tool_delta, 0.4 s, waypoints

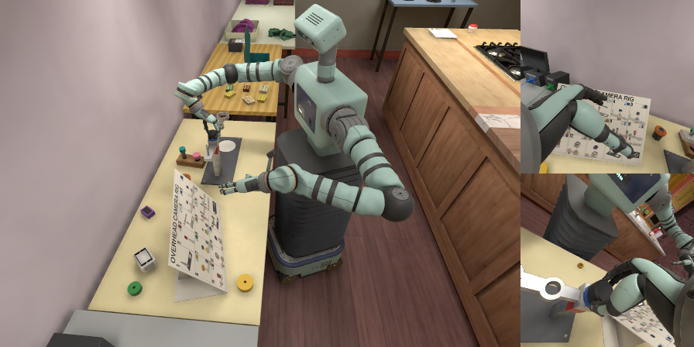R -221 736 1010, 1 100 -1, 87 -1 -49, 38, tips 13 14 105, 18 65 106, 3 65 105. L -89 661 632, -46 57 68, 83 1 55, 81, tips 13 10 103, 18 -89 104, 3 -89 105. Base. Camera 1762, -1 70 71, 100 1 0

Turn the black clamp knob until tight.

R501502500501500569483t501513498i499491498m500495499 L501501500500500500500 B500500500
